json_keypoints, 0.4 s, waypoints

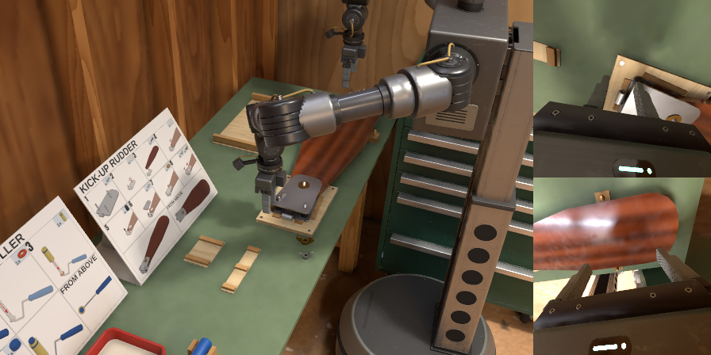R 378 -297 203, 0 0 -100, -2 -100 0, 110. L 480 272 64, -1 0 -100, 1 -100 0, 41. Base. Camera 90 1534 1124, 24 -77 -59, -95 -30 0
{"right": {"points": [377.3, -297.4, 323.0, 379.1, -232.1, 203.1, 376.2, -362.1, 202.8]}, "left": {"points": [480.4, 272.7, 183.9, 479.8, 241.7, 64.0, 479.4, 303.2, 63.8]}, "base": [0.0, 0.0, 0.000]}

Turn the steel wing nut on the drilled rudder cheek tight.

{"right": {"points": [376.9, -298.4, 323.2, 379.2, -232.8, 203.6, 376.2, -362.8, 202.9]}, "left": {"points": [476.5, 240.6, 183.3, 479.6, 210.0, 63.2, 472.8, 271.4, 63.3]}, "base": [-0.5, 0.0, 0.000]}
